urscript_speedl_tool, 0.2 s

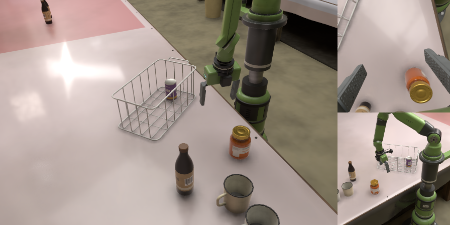R 141 547 811, -5 98 18, 97 0 25, 104. Camera 723, -3 59 80, 100 6 0

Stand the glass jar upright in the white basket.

speedl(in_tool([-0.223, 0.065, 0.031, 0.08, -0.38, -0.49]), a=5)
rq_move(0)
